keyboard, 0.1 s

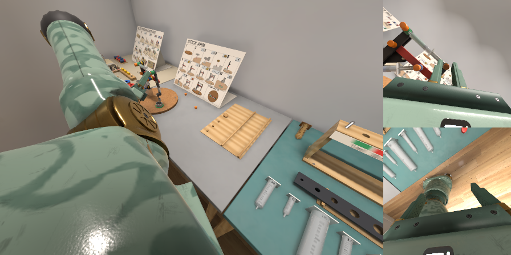R 290 203 -195, 0 100 0, 41 0 -91, 110. L -206 253 582, 44 -48 76, 57 -50 -65, 22. Base. Head 66 46. Camera 456, 0 72 70, 100 0 0

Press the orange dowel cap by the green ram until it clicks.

L> a4 r2 s4 q1
